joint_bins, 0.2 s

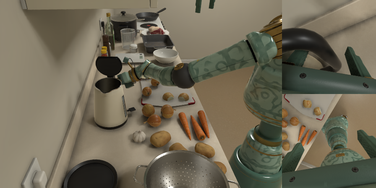R joints 126 6 -97 78 -95 116 -148, 411 15 465, 0 0 -100, 0 -100 0, 110. L joints 56 27 -68 54 16 -72 79, 672 387 111, 67 57 -47, 34 -80 -49, 70. Torso joints 490. Camera -111 1002 676, 58 -62 -53, -73 -68 0

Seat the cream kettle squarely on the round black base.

128 128 128 128 128 128 128 255 131 123 126 113 124 140 125 162 128
